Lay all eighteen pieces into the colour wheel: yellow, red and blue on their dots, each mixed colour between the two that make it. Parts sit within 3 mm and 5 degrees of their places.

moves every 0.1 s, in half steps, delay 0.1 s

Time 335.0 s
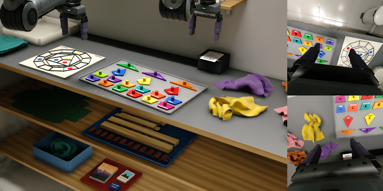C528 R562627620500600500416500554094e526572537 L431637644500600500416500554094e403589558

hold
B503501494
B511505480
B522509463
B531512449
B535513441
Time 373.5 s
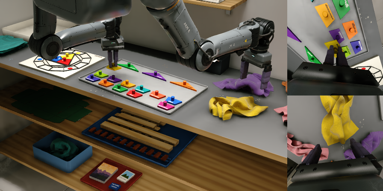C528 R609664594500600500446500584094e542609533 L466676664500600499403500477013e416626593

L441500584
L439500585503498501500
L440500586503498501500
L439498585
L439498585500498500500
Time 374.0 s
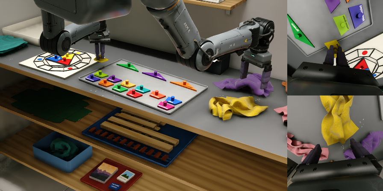C528 R609664594500600500446500584094e542609533 L451676685500600500403500476013e422626602

L439500585
L439500585
L439498585503498501500
L439498585
L440500582500498500500
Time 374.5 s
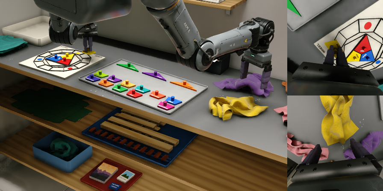C528 R609664594500600500446500584094e542609533 L432676711500600500403500474013e425620624

L448500575500498500500
L454502563
L468510543
L481516527
L492510512501498502500
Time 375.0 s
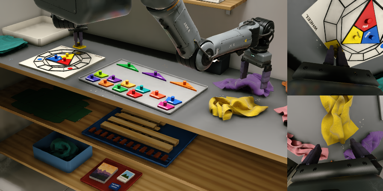C528 R609664594500600500446500584094e542609533 L420678728500600500404500473013e424611640

L497502503
L500500500
hold
hold
L501516502
L501532502
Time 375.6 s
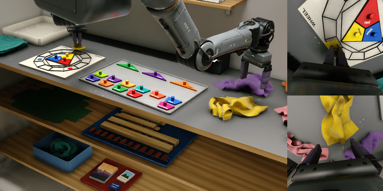C528 R609664594500600500446500584094e542609533 L419678729500600500404500473013e424611640

L500530500
L500522500
L500516500
L500510500
L500504500
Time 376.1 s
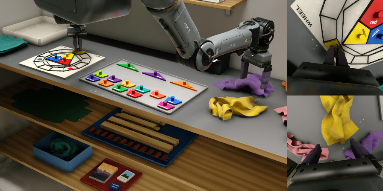C528 R609664594500600500446500584094e542609533 L419686729500600500404500473013e425610642

hold
hold
L500502500500500500534
hold
hold
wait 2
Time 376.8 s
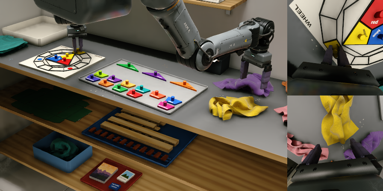C528 R609664594500600500446500584094e542609533 L419686729500600500404500473034e425610642

hold
hold
hold
L502490499
L502476499
L507466491
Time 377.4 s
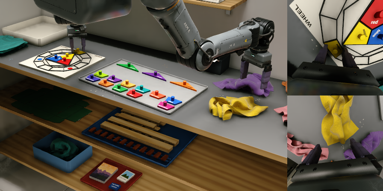C528 R609664594500600500446500584094e542609533 L419685729500600500404500473047e425610642

L515464477500498500500
L526472457500496500500
L540488439499494498500
L551500422499492498500
L556502413498492501500
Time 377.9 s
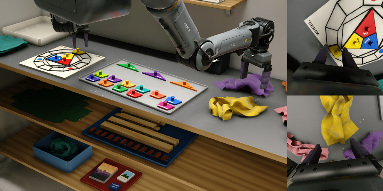C528 R609664594500600500446500584094e542609533 L425677721500600500405500470047e425617631

L559502410498494501500
L560502412500494500500
L559500410500494500500
L559500410500494500500
L559502410497492499500
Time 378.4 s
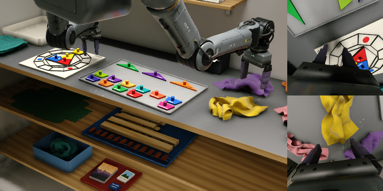C528 R609664594500600500446500584094e542609533 L441678696500600501407500464047e423625609

L558502412497492499500
L558500412500494500500
L559500410500494500500
L559500410499494498500
L560500412499494498500
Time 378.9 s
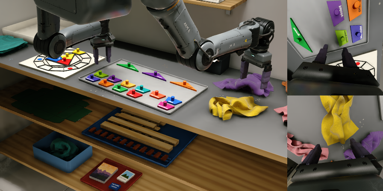C528 R609664594500600500446500584094e542609533 L459678668500600501410500457047e414626592

L560500412498494501500
L558500412498494501500
L558500412500492500500
L560500412499492498500
L560500412499494498500
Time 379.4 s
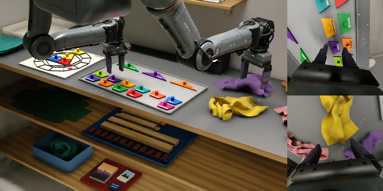C528 R609664594500600500446500584094e542609533 L474678646500600500412500452047e407625591

L560500412500494500500
L555504418500494500500
L549514429497494499500
L540520443497494499500
L528520461
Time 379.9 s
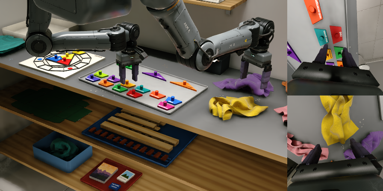C528 R609664594500600500446500584094e542609533 L490680621500600500416500446047e409625596

L513514480500498500500
hold
L502500499
hold
hold
hold
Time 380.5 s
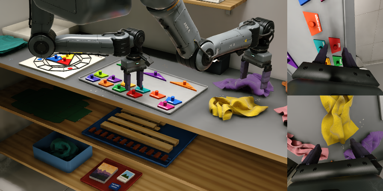C528 R609664594500600500446500584094e542609533 L493682617500600500417500445047e410625595

L499520498500500500460
L501538497500500500460
L500530496500500500460
L499512498
L499502503500500500464
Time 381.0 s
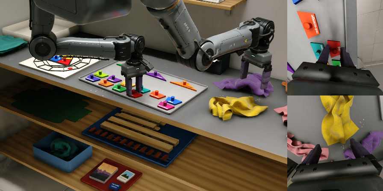C528 R609664594500600500446500584094e542609533 L493688616500600500417500445029e412626590

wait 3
L500500500
hold
hold
L498484501500502500500
L496468501500506500500
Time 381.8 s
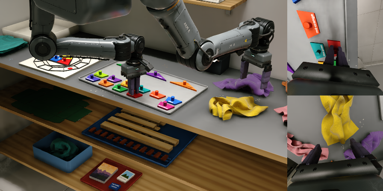C528 R609664594500600500446500584094e542609533 L493688617500600500417500445013e412626590

L490460508500514500500
L483456516500522500500
L471462524500528500500
L459474533500534500500
L453488538500536500500
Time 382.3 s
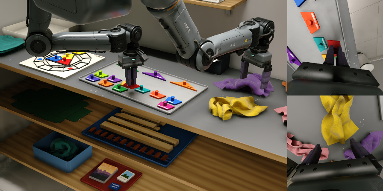C528 R609664594500600500446500584094e542609533 L488677621500600500408500462013e404624595

L449498540500536500500
L448500542500538500500
L448500542501538502500
L448500542501536502500
L449500544502536499500
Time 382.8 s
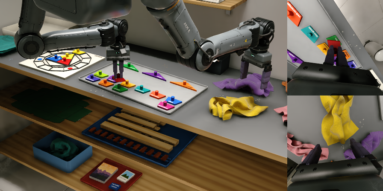C528 R609664594500600500446500584094e542609533 L474676632500600500400500497013e399623585

L450500542502536499500
L450502542501538502500e507500476
L449500544501538502500e513500478
L449500544500536500500e520500475
L447500540500536500500
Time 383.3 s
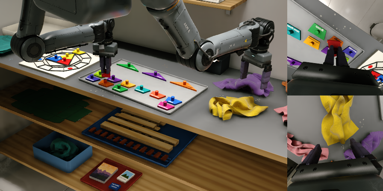C528 R609664594500600500446500584094e542610533 L461676643500600500404500528013e402623577

L447500540500538500500
L449500544501538502500
L449500544501538502500
L448500542502538499500
L450500542502536499500
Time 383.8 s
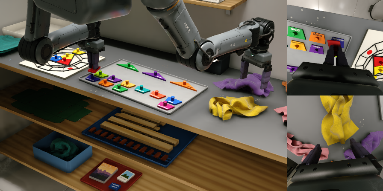C528 R609664594500600500446500584094e542609533 L447676655500600499420500560013e410624573

L450500542501536502500
L447500545501536502500
L447500545500536500500
L448500542500538500500
L450500542501538502500
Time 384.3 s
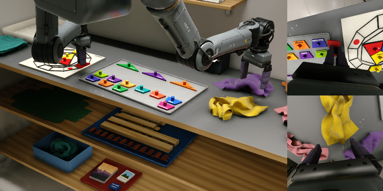C528 R609664594500600500446500584094e542609533 L432676667501600500445501584013e419625577

L450500542501536502500
L453500538502534499500
L461502533502532499500
L474510521500526500500
L482514514501518502500
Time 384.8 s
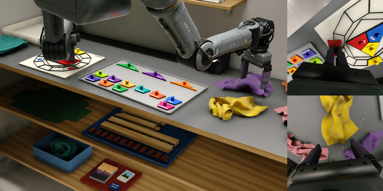C528 R609664594500600500446500584094e542609533 L419677678501600500479500598013e424626588

L492510507
L498504501500502500500
hold
L500500500
hold
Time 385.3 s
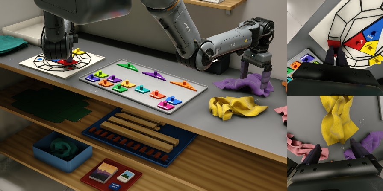C528 R609664594500600500446500584094e542609533 L417679679500600500485500599013e424626589

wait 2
L501516502
L501530502
L500530500
L500522500
L500516500
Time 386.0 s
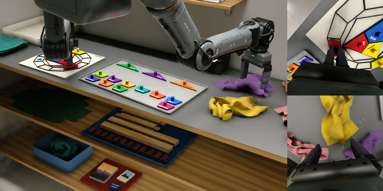C528 R609664594500600500446500584094e542609533 L417683679500600500485500599013e424626589

L500510500
hold
L500502500
hold
hold
L500502500500500500534
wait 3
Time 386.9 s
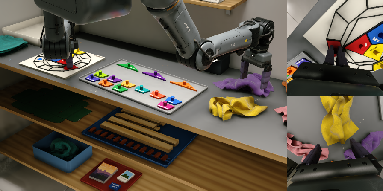C528 R609664594500600500446500584094e542609533 L417686679500600500485500599013e424626589

hold
hold
hold
hold
L500490500
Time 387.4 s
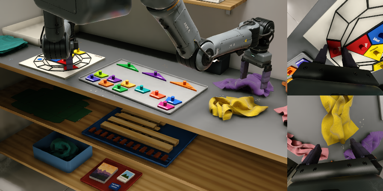C528 R609664594500600500446500584094e542609533 L417686679500600500485500599047e424626589

L502476499
L510466494500502500500
L522462485
L540470471500504500500
L563488458
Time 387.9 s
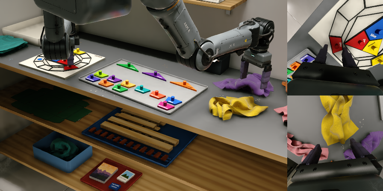C528 R609664594500600500446500584094e542609533 L419679678500600500486500599047e424626587

L580500447500504500500
L588500441500506500500
L592500440498506501500
L592500440500506500500
L592500440499506498500
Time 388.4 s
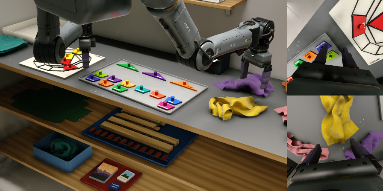C528 R609664594500600500446500584094e542609533 L441678663499600500491500600047e419625576

L594500439499504498500
L596500443499504498500
L593500441499506498500
L595500441500506500500
L594502439500506500500
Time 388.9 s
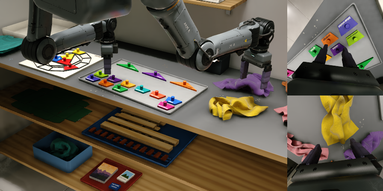C528 R609664594500600500446500584094e542609533 L469678645500600500496500600047e409624578

L593500441
L595500441499504498500
L595500441499506498500
L595500441499506498500
L593500441498506501500
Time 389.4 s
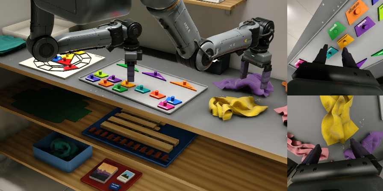C528 R609664594500600500446500584094e542609533 L493678629500600501501499600047e413626586

L595498441498506501500
L595498441499504498500
L592500440499504498500
L587504444499506498500
L577512450500506500500
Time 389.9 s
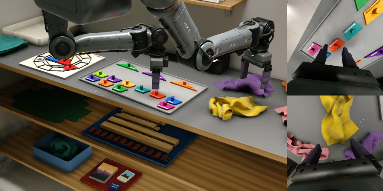C528 R609664594500600500446500584094e542609533 L518678613500600500505500600047e430626593

L558518462500504500500
L541520473
L522516485499502498500
L509506494
hold
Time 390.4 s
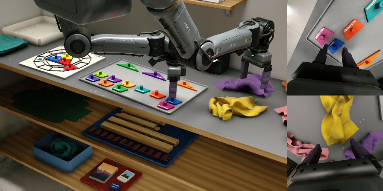C528 R609664594500600500446500584094e542609533 L533682603500600500509500600047e443624593

hold
hold
hold
L498520501500500500460
L498538501500500500460
L499530498500500500460
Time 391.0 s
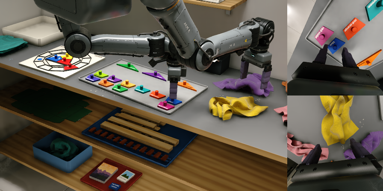C528 R609664594500600500446500584094e542609533 L533685603500600500509500600047e443624593

L502512499
hold
L500500500500500500468
hold
hold
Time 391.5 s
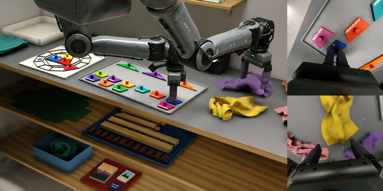C528 R609664594500600500446500584094e542609533 L533688603500600500509500600013e443624593

hold
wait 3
L498484501500498500500
L495468504500496500500
L485458510500488500500
L468456521500480500500
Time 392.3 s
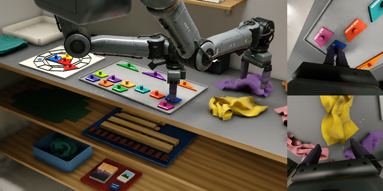C528 R609664594500600500446500584094e542609533 L533684603500600500508500600013e442624593

L445464535500472500500
L426476547499466503500
L414488556499466503500
L410496560500466500500
L406502561500464500500e426502499
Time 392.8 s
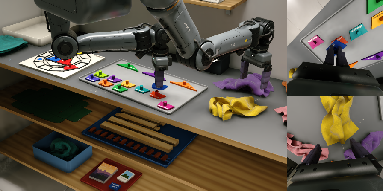C528 R609664594500600500446500584094e542609533 L514676616500600500478501597013e424626593

L408502560501464502500e434498496
L408500560501466502500e441496487
L408500560501466502500e446494478
L406502561501464502500e455494473
L406500561502464499500e465494471
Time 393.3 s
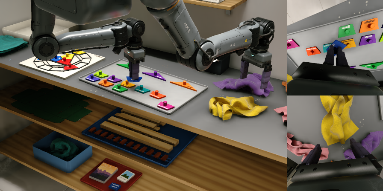C528 R609664594500600500446500584094e542609533 L491676631500600499449501586013e411626589

L408500560502466499500e477494468
L408500560501466502500
L409500562501464502500
L409500562500464500500
L409500562500466500500
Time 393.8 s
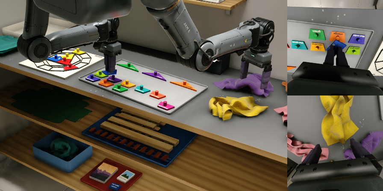C528 R609664594500600500446500584094e542610533 L465676648500600500423500564013e406624580

L409502562501466502500
L409500562501464502500
L409500562501464502500
L409500562501466502500
L408500560500466500500
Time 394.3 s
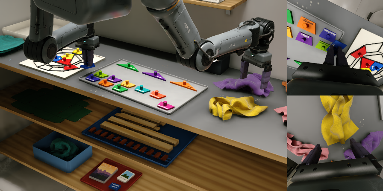C528 R609664594500600500446500584094e542610533 L439676665500600500406500535013e412625580

L409500562500464500500
L409500562501464502500
L407500563501466502500
L406500561501466502500
L409500562501464502500
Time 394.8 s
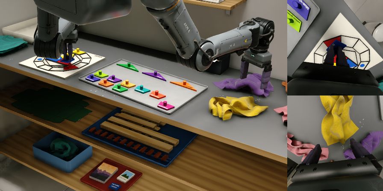C528 R609664594500600500446500584094e542610533 L413676682500600500400500502013e416626593

L409500562500464500500
L406498561500466500500
L408498560501466502500
L418500554501466502500
L432504544503470501500
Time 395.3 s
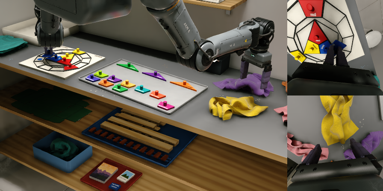C528 R609664594500600500446500584094e542610533 L385676700500600499406500465013e412621619

L452510532503476501500
L469514519500484500500
L486510508500492500500
L497504503
hold
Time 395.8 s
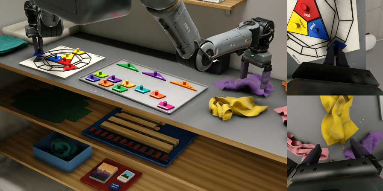C528 R609664594500600500446500584094e542610533 L375678706501600500413501450013e411618626

hold
hold
hold
L499516498
L499530498
L500530500
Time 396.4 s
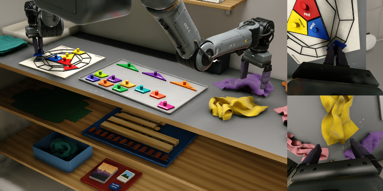C528 R609664594500600500446500584094e542610533 L375681706500600500413500450013e412618627

L501524502
L500516500
L500510500
hold
hold
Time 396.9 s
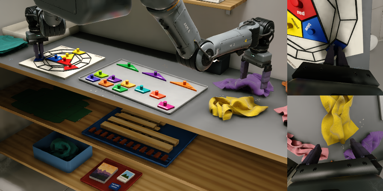C528 R609664594500600500446500584094e542610533 L375686706500600500413500450013e413618628

L500500500500500500534
hold
hold
hold
hold
hold
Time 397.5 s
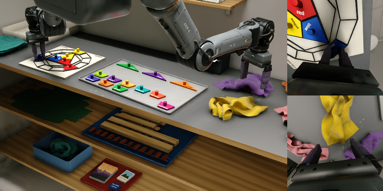C528 R609664594500600500446500584094e542610533 L375686706500600500413500450043e413618628

hold
hold
L500498500
L502486499500502500500
L506470498500504500500
L517462493498508501500
